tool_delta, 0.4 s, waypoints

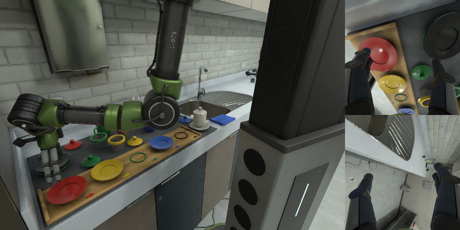R 510 229 1046, 17 52 83, 11 -85 51, 126, tips 0 -75 146, 12 74 147, -12 74 147. L -407 388 481, 0 100 -1, -42 1 91, 126, tips 0 75 146, 12 -74 147, -12 -74 147. Base. Camera 482, 0 39 92, 100 1 0

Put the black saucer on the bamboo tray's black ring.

R501500500500500500500i500500500m500500500 L538604515499500500500t500500500i500500500m500500500 B500500500
